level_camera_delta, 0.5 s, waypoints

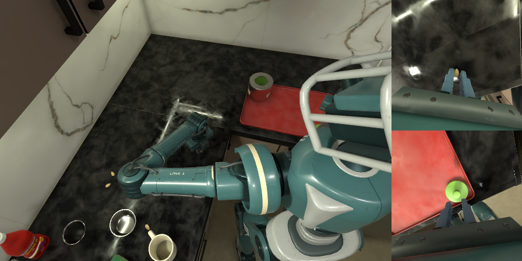R 479 836 554, 0 100 0, 84 0 -54, 24. L -42 913 487, 1 100 1, 79 -1 61, 15. Base. Camera 927, -6 84 54, 100 7 0

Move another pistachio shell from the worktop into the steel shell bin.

R500500500500500500500 L547500532500536500500 B499500500
